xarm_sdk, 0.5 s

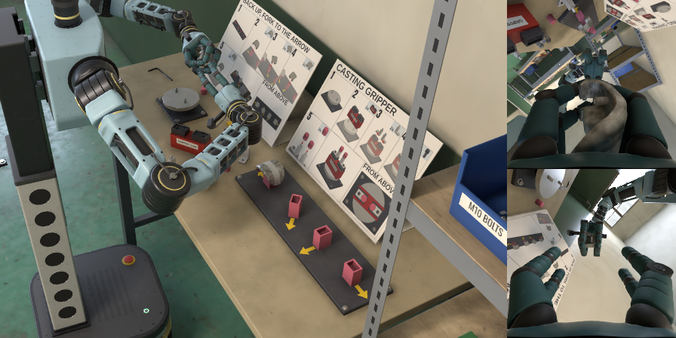R 410 -95 1090, -1 100 1, -64 -1 77, 83, tips 19 -50 131, 19 50 131, -19 50 131, -19 -50 131. L 410 -8 1088, 1 -100 -8, 81 -4 59, 0, tips 19 8 126, 19 -7 126, -19 -6 126, -19 5 126. Base. Camera -111 -1570 2116, 30 70 -65, 93 -37 3
right.set_servo_cartesian([410.4, -95.4, 1089.9, 89.3, 39.6, -179.8])
right.set_gripper_position(633)
right.move_thumb(18.9, -49.8, 130.7)
right.move_index(18.6, 49.6, 131.2)
right.move_middle(-18.6, 50.0, 131.1)
right.move_ring(-18.6, -49.8, 131.2)
left.set_servo_cartesian([410.5, -7.5, 1087.6, 97.3, 53.6, 6.3])
left.set_gripper_position(0)
left.move_thumb(18.7, 7.8, 125.9)
left.move_index(18.6, -7.2, 125.9)
left.move_middle(-18.6, -6.2, 125.8)
left.move_ring(-18.6, 5.0, 125.6)
base.move(0.0, 0.0, 0.0)

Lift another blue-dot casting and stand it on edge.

right.set_servo_cartesian([410.2, -95.3, 1090.0, 89.3, 39.6, -179.8])
right.move_thumb(18.8, -50.1, 131.1)
right.move_index(18.6, 50.2, 131.2)
right.move_middle(-18.6, 50.1, 131.0)
right.move_ring(-18.6, -50.2, 131.0)
left.set_servo_cartesian([411.6, 79.3, 1065.6, 153.2, 56.5, 59.3])
left.move_thumb(18.6, -0.8, 122.1)
left.move_index(18.6, 9.3, 116.9)
left.move_middle(-18.6, 7.8, 118.4)
left.move_ring(-18.6, -9.9, 116.7)
base.move(-0.1, 0.0, 0.0)
